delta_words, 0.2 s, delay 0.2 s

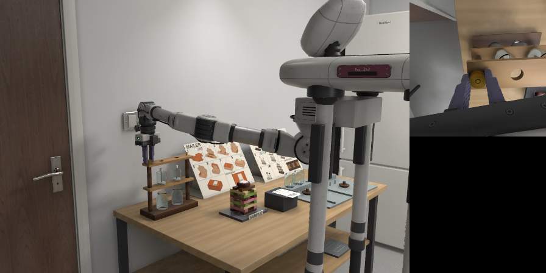R -249 378 1607, -1 100 1, 58 -1 82, 25. Base. Camera 1419, 0 17 99, 100 1 0

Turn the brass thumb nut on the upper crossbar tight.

R right 2 tipaway 0 open 15 B500500500
